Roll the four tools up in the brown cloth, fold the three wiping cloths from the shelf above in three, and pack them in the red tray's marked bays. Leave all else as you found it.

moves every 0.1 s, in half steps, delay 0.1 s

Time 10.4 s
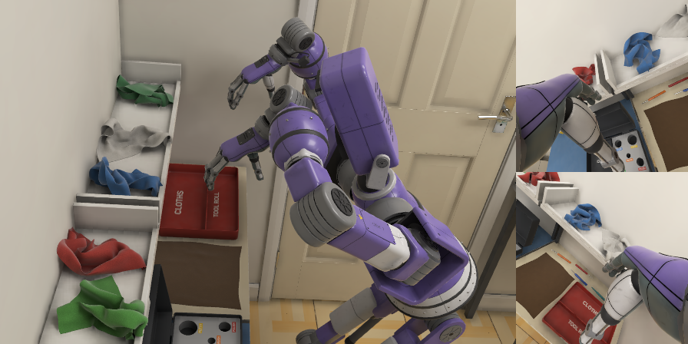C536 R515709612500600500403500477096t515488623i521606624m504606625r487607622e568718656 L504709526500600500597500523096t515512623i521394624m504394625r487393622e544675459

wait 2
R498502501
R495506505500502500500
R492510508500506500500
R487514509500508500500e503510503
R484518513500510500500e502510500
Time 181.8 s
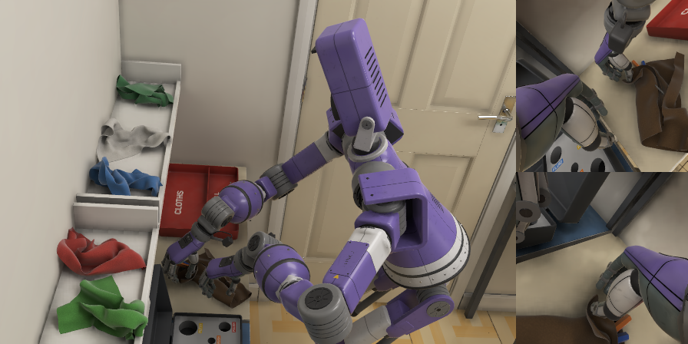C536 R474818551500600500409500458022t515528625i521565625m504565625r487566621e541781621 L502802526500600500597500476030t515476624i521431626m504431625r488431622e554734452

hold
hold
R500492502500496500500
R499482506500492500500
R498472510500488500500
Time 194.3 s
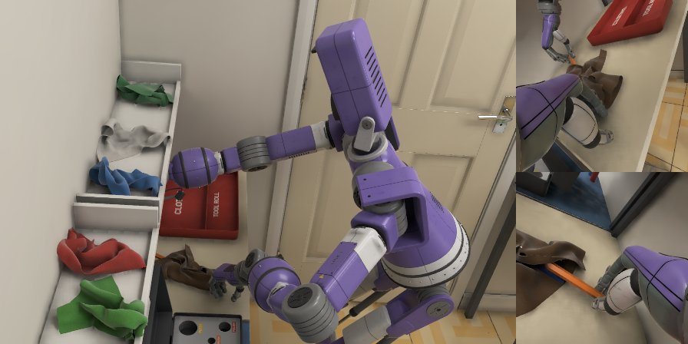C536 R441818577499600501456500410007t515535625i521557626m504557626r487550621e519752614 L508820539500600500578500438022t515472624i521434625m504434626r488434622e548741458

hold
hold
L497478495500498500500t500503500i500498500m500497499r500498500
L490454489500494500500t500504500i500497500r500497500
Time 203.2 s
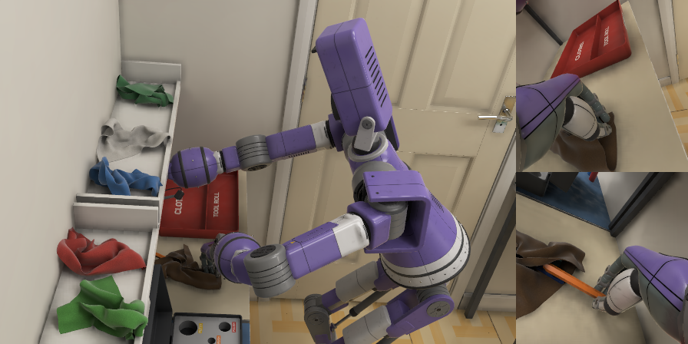C536 R441818578499600501455500410007t515535625i522557626m504557626r487550621e519750612 L498822562500600500539500408001t515462625i521444625m504447626r488446621e526734480

Lt500493499i500506500m500506499r500505500
Lt500493499i500506499m500504499r500505500
Lt500493499m500501500r500503500
Lt501489496i500507497m501504498
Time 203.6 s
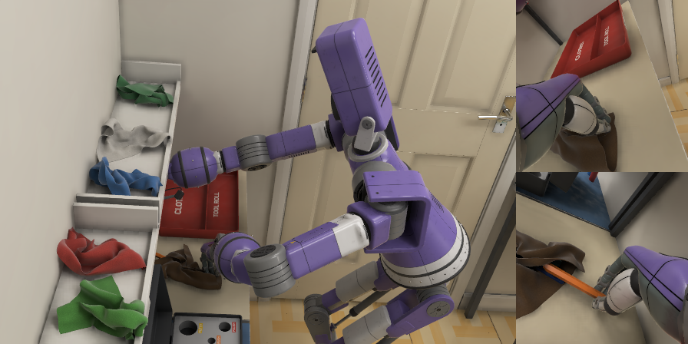C536 R441818578499600501455500410007t515535625i522557626m504557626r487550621e519750612 L498822562500600500539500408000t515458626i521448626m504452626r488452622e526734480

Lt502480493i499512495m501506497
Lt502476490i499514494m501508496
L500504498
hold
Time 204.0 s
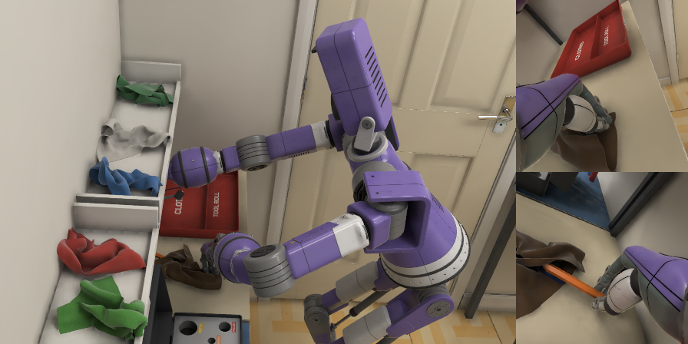C536 R441818578499600501455500410007t515535625i522557626m504557626r487550621e519750612 L498822562500600500539500408000t515454624i524450625m504454625r488453622e526734480

Li495512495
Li494510496
L500504500
Li496511495
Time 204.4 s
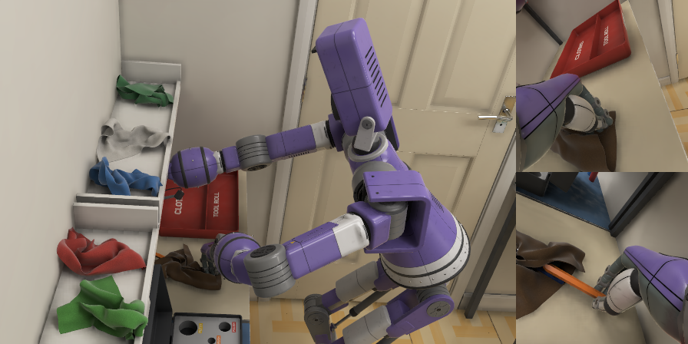C536 R441818578499600501455500410007t515535625i522557626m504557626r487550621e519750612 L498822562500600500539500408000t514452624i522451625m504453625r488453622e526734480

hold
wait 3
Rt503517494m500494497
hold
hold
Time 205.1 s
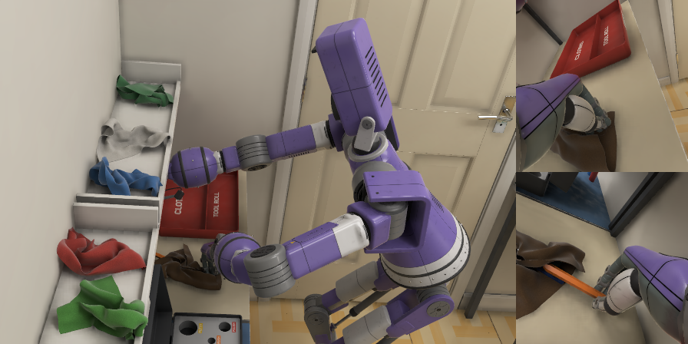C536 R441818578499600501455500410007t515535625i522557626m504557626r487550621e519750612 L498822562500600500539500408000t513452624i520451625m504453625r488453622e526734480

hold
hold
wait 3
L500498500
L499494498
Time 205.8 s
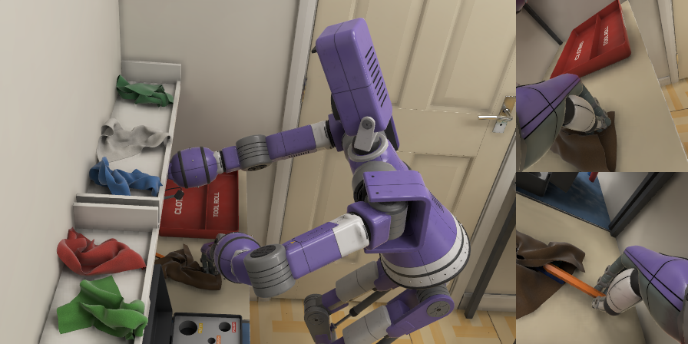C536 R441818578499600501455500410007t515535625i522557626m503557626r487550621e519750612 L498822562500600500539500408000t513452624i520451625m504453625r488453622e526734480

L498492500
L500490500
hold
L500496500
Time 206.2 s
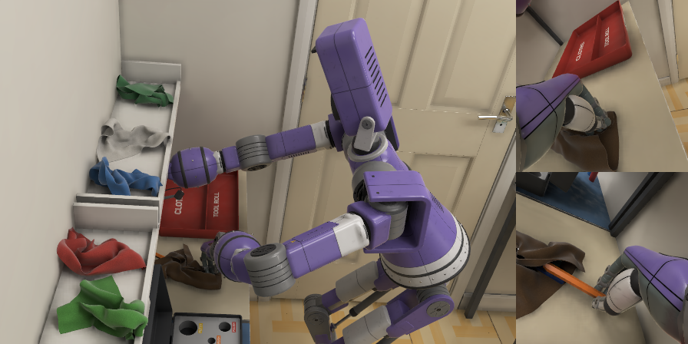C536 R441818578499600501455500410007t515535625i522557626m503557626r487550621e519750612 L498821562500600500540500408000t512451624i520451625m504452626r488453622e526733479

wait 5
L502500499
Rt502517494i498488495m501494497
L505500497500498500500
L507500496
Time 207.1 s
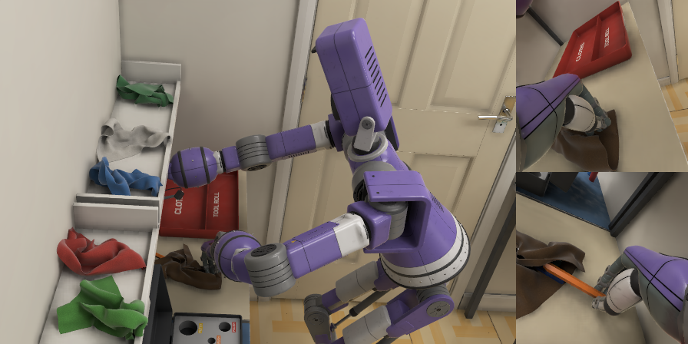C536 R441818578499600501455500410007t515535625i521557626m504557626r487550621e519750612 L498820562500600500539500408000t512451624i520451625m504452626r488453622e526733479

L510500494500496500500
Ri500489497 L508500494
L510500494500498500500
L510500494500498500500
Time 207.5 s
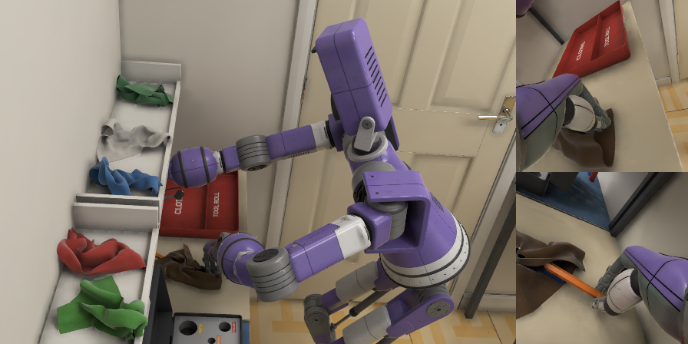C536 R441818578499600501455500410007t515535625i520557626m504557626r487550621e519750612 L500820561500600500541500409000t512451624i520451625m504452626r488453622e528734477

L510500494500496500500
L510500494
L509500496500498500500
L509500496500498500500
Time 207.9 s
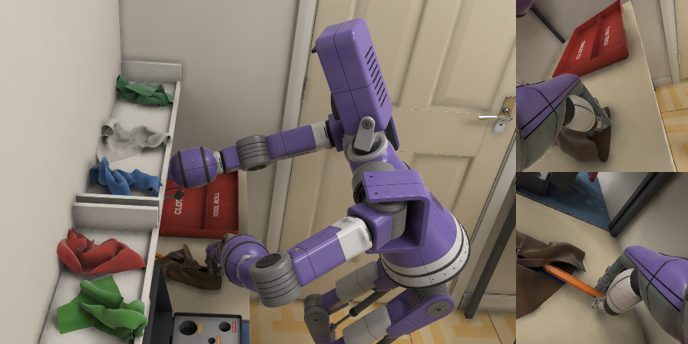C536 R441818578499600501455500410007t515535625i521557627m504557626r487550621e519750612 L502820559500600500543500410000t512451624i520451625m504452626r488453622e530736475

L510500494500496500500
L510500494
L510500494500496500500
L510498494
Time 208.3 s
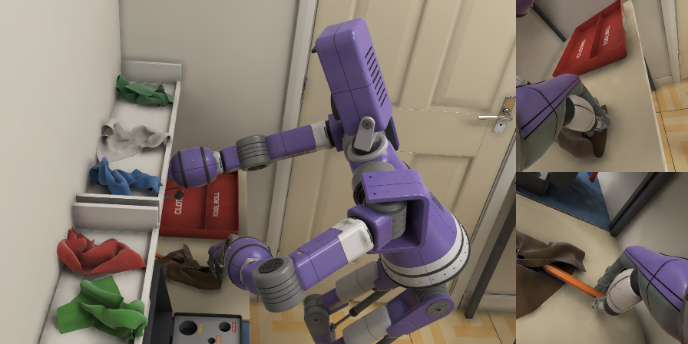C536 R441818578499600501455500410007t515535625i521557627m504557626r487550621e519750612 L504820558500600500545500411000t512451624i520451625m504452626r488453622e531737473

Rt501517494i499488495 L510500494500498500500
L510500494500498500500
L512500495500496500500
L509500496
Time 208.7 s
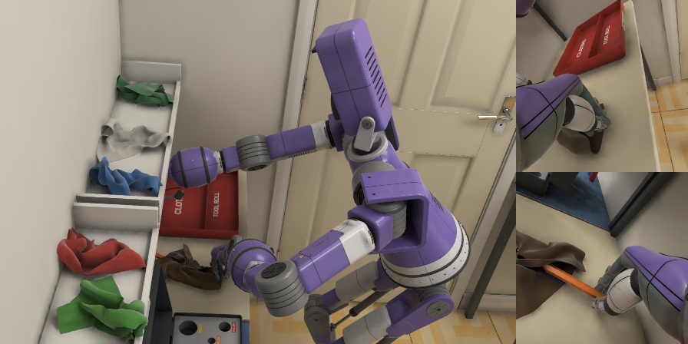C536 R441818578499600501455500410007t515535625i521557626m504557626r487550621e519750612 L506820557500600500547500412000t512451624i520451625m504452626r488453622e533738471

L507500496
L507500496500498500500
hold
L504500499
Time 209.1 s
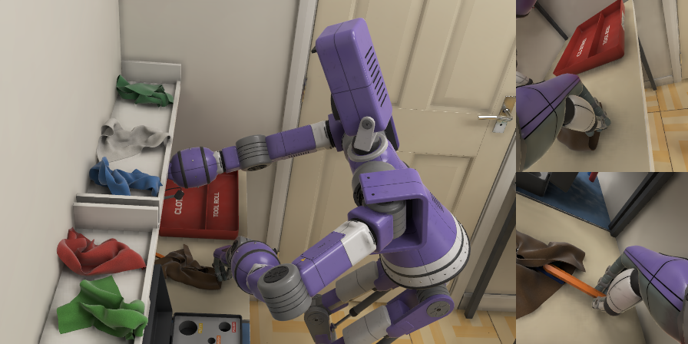C536 R441818578499600501455500410007t515535625i520557626m504557626r487550621e519750612 L507820556500600500548500412000t512451624i520451625m504452626r488453622e535739469

Lt503505501i501498501m500497500r500496500
Lt502506500i502497501m499497500
Lt501506500m499496501
Li501500500m499497501
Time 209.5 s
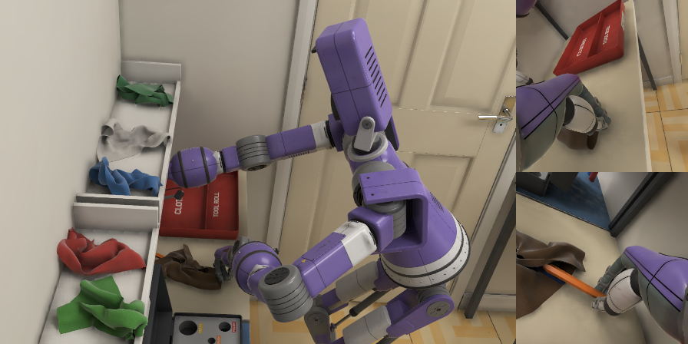C536 R441818578499600501455500410007t515535625i520557626m504557626r487550621e519750612 L508820556500600500549500413000t513452623i522448626m504451625r488450621e535739469

Lt500503500i501501500
Lt500502500
Lt500502500m499498501
Lm499497501
hold
Lt499502500
Lm499499501
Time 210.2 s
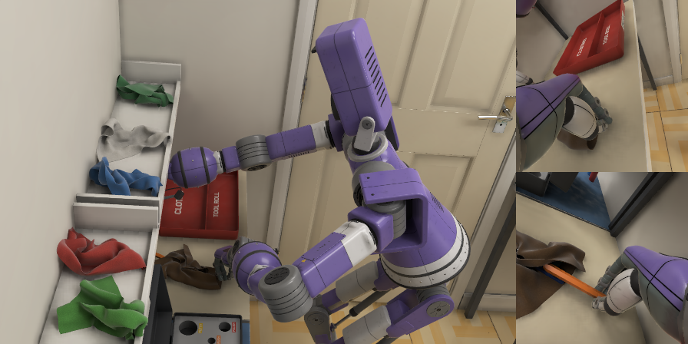C536 R441818578499600501455500410007t515535625i520557626m504557626r487550621e519750612 L508820556500600500549500413000t513454622i523450626m502449626r488449622e535739469

L498498500t500503500i501498501m499499501r500499500
L495492503t500508501i501494501m499495501r500496500
L488486505t500513501i500489501m499491501r499491500
Rt500517494m500495498 L483482510t501512502m500489502r500492500
L474484514i500489501m501493500r500493500
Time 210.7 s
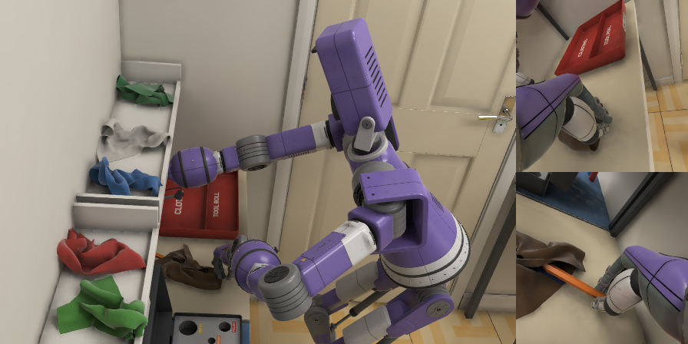C536 R441818578499600501455500410007t515535625i520557626m504557626r487550621e519750612 L507819557500600500549500413001t512461622i524446627m501444627r487445621e534738469

L466490518t501503501i499496499
L462498519t501500500m501500498
L464504520t501499500m501501499e476490531
L473512516m501501499
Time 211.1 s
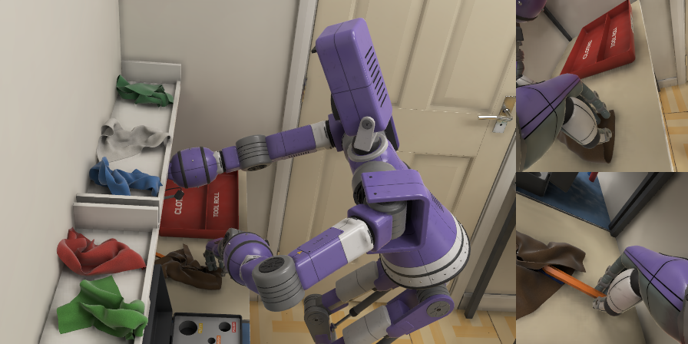C536 R441818578499600501455500410007t514535625i520557626m504557626r487550621e519750612 L501816560500600500549500413016t513469624i523438626m502437627r487439621e530736474

L483520510i499501500
L493524502
L498518500t501499501m501501500
L500512500
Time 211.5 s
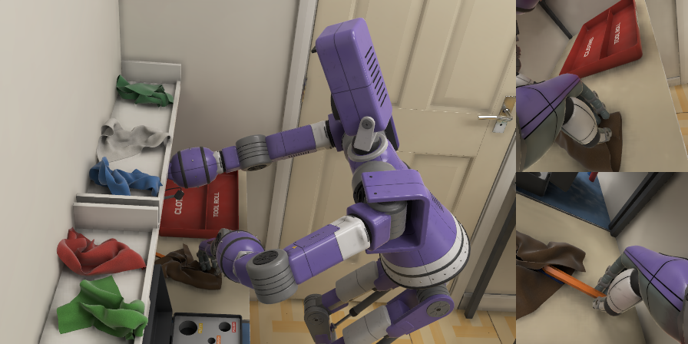C536 R441818578499600501455500411007t514535625i520557626m504557626r487550621e519750612 L497820562500600500549500413014t514468624i522439626m503438626r487438621e528737478

Lt501500500i500503499m501502499r500503500
Lt501495499i499506499m500504499r500508500
Lr500508500
Lt500498500i500503500m500502500
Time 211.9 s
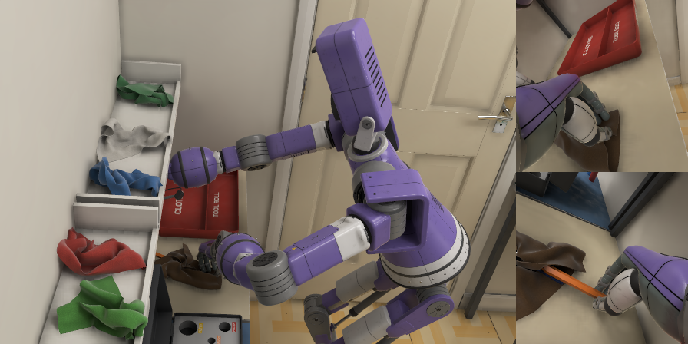C536 R441818578499600501455500410007t514535625i520557626m504557626r487550621e519750612 L497821562500600500549500413010t515466624i521442625m504441625r487441622e528738478

Lm500501500r500503500
L500502498r500502500
L500506498m500501500r500502500
L500510500r500502500
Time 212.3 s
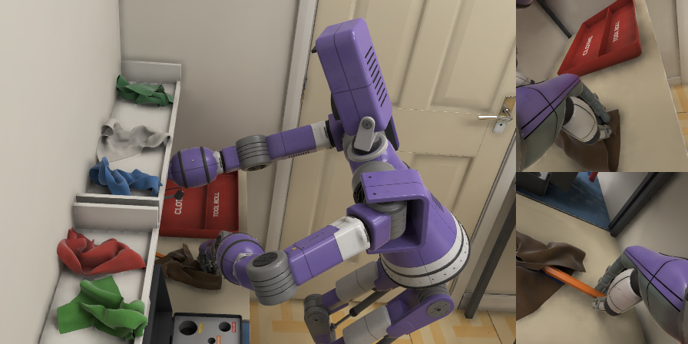C536 R441818578499600501455500410007t514535625i520557626m504557626r487550621e519750612 L497821562500600500549500413005t515464624i521445625m504443625r487447622e528738478

L500510502
L500510500
hold
hold
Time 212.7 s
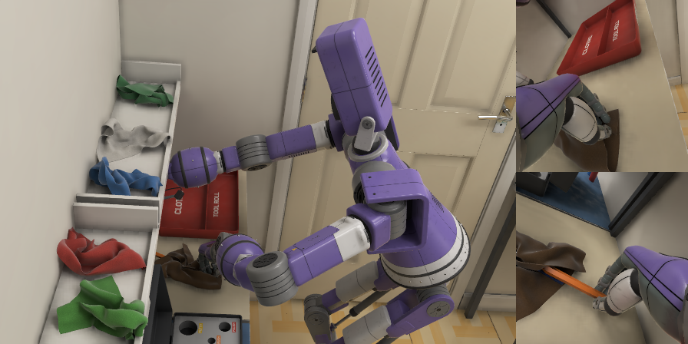C536 R441818578499600501455500410007t514535625i520557626m504557626r487550621e519750612 L496822562500600500549500413004t515465624i521446625m504445624r487449622e528739478

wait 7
Rt502517494
R500500502500502500500
R499500504
R500502506500504500500
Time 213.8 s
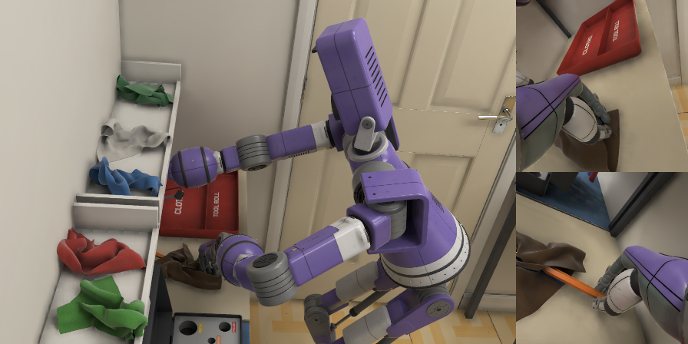C536 R441818578499600501455500411007t514535625i520557626m504557626r487550621e519750612 L496822562500600500549501413004t515465624i521446625m504445624r487449622e528739478

R499500506498504500500
R500502506499506498500
R499500506500506498500
R500500506
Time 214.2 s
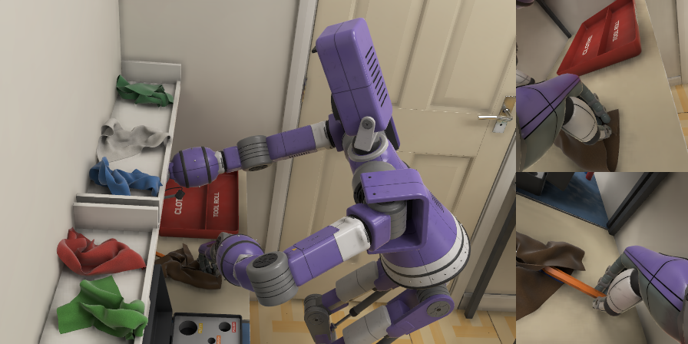C536 R441818579499600500452500412007t514535625i520557626m504557626r487550621e520752615 L496822562500600500549501413004t515465624i521446625m504445624r487449622e528739478

R499500506500504500500
R499500506500506500500
R499500506
R500500508498504500500
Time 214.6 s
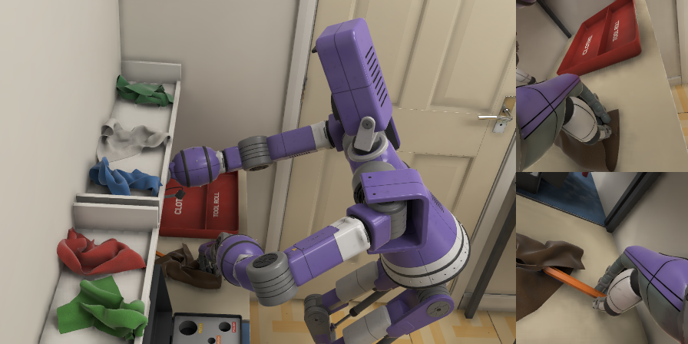C536 R441818580500600501449500414007t514535625i520557626m504557626r487550621e521754618 L496822562500600500549501413004t515465624i521446625m504445624r487449622e528739478

R500500506498504500500
R499500506500506500500
R499500506500506500500
R498502508
